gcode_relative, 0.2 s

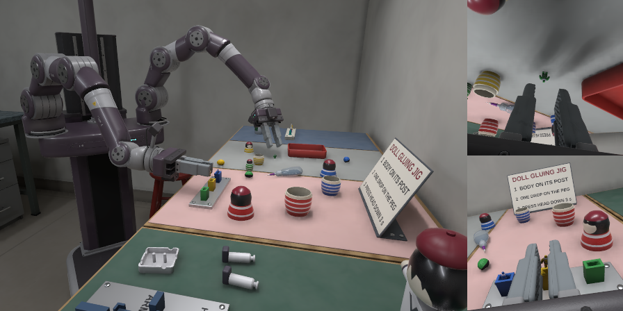R 651 136 63, 71 70 -8, 70 -71 0, 13. L 502 469 49, 58 -10 -81, 17 98 0, 25. Base. Camera 1297 -185 324, -81 50 -30, 52 85 1

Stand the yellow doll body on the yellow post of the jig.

T1 G91 G1 X2.1 Y3.0 Z-4.3 A0.0 B-0.2 C0.3 S10.6
T2 G91 G1 X3.3 Y-3.5 Z-7.3 A0.0 B0.0 C3.7 S25.2
